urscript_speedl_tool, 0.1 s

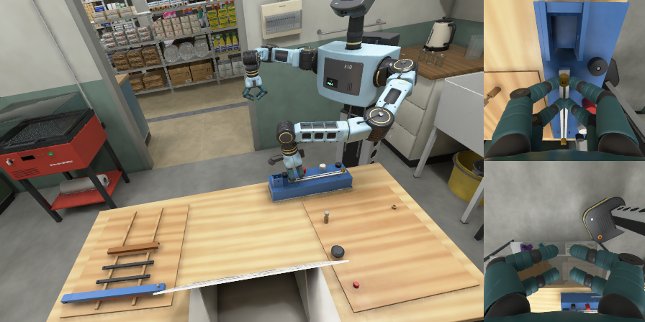R -2 536 1248, 0 100 0, 100 0 9, 13, tips 19 -15 109, 19 14 109, -19 15 109, -19 -15 109. L 127 677 760, 16 99 2, -11 0 99, 8, tips 20 12 130, 19 -13 130, -19 -4 130, -19 6 130. Base. Camera 770, -9 60 80, 99 14 0

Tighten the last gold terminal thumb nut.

speedl(in_tool([0.000, 0.000, 0.000, 0.00, 0.00, 0.00]), a=5) # right
rq_move(227) # right
set_thumb([0.000, 0.000, 0.000]) # right
set_index([0.000, 0.000, 0.000]) # right
set_middle([0.000, 0.000, 0.000]) # right
set_ring([0.000, 0.000, 0.000]) # right
speedl(in_tool([0.000, 0.000, 0.000, 0.00, 0.00, 0.00]), a=5) # left
rq_move(255) # left
set_thumb([0.000, 0.000, 0.000]) # left
set_index([0.000, 0.000, 0.000]) # left
set_middle([0.000, 0.000, 0.000]) # left
set_ring([0.000, 0.000, 0.000]) # left
set_base([0.000, 0.000, 0.00])
